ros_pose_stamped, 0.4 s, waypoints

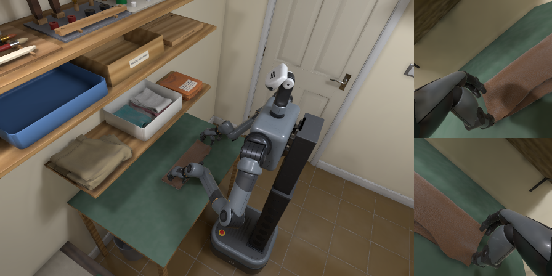R 456 -149 70, 7 -1 -100, 100 -2 7, 51, tips 17 13 124, 27 80 125, 6 80 124, -16 81 121. L 457 218 70, 6 -1 -100, -100 3 -6, 50, tips 17 -13 124, 27 -80 125, 6 -80 125, -16 -80 121. Base. Camera -58 998 1365, 29 -64 -71, -88 -47 7
right_pose: {position: {x: 0.4555, y: -0.1488, z: 0.0696}, orientation: {x: 0.713, y: 0.700, z: 0.023, w: 0.027}}
right_gripper: {position: 0.0510}
right_thumb: {thumb_x: 0.0169, thumb_y: 0.0129, thumb_z: 0.1238}
right_index: {index_x: 0.0266, index_y: 0.0804, index_z: 0.1249}
right_middle: {middle_x: 0.0056, middle_y: 0.0805, middle_z: 0.1245}
right_ring: {ring_x: -0.0156, ring_y: 0.0808, ring_z: 0.1209}
left_pose: {position: {x: 0.4567, y: 0.2175, z: 0.0698}, orientation: {x: -0.697, y: 0.716, z: -0.025, w: 0.020}}
left_gripper: {position: 0.0502}
left_thumb: {thumb_x: 0.0168, thumb_y: -0.0132, thumb_z: 0.1238}
left_index: {index_x: 0.0265, index_y: -0.0795, index_z: 0.1249}
left_middle: {middle_x: 0.0056, middle_y: -0.0802, middle_z: 0.1247}
left_ring: {ring_x: -0.0155, ring_y: -0.0798, ring_z: 0.1211}
base: {forward: 0.0000, left: 0.0000, turn_left: 0.000}

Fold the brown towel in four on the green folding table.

right_pose: {position: {x: 0.4585, y: -0.1295, z: 0.1061}, orientation: {x: 0.642, y: 0.767, z: 0.014, w: 0.013}}
right_gripper: {position: 0.0517}
right_thumb: {thumb_x: 0.0168, thumb_y: 0.0126, thumb_z: 0.1239}
right_index: {index_x: 0.0267, index_y: 0.0801, index_z: 0.1246}
right_middle: {middle_x: 0.0056, middle_y: 0.0809, middle_z: 0.1245}
right_ring: {ring_x: -0.0151, ring_y: 0.0803, ring_z: 0.1208}
left_pose: {position: {x: 0.4486, y: 0.2590, z: 0.1071}, orientation: {x: -0.634, y: 0.773, z: -0.015, w: 0.007}}
left_gripper: {position: 0.0503}
left_thumb: {thumb_x: 0.0169, thumb_y: -0.0133, thumb_z: 0.1238}
left_index: {index_x: 0.0269, index_y: -0.0795, index_z: 0.1249}
left_middle: {middle_x: 0.0056, middle_y: -0.0803, middle_z: 0.1247}
left_ring: {ring_x: -0.0160, ring_y: -0.0798, ring_z: 0.1211}
